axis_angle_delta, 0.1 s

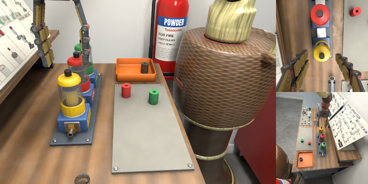R 611 212 1061, 1 1 -100, -98 19 -1, 67. Camera 580 672 1242, -25 -81 -53, -96 27 3

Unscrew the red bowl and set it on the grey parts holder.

position: -0.4 -2.9 1.5; rotation: -0.21 0.98 0.01 0.2
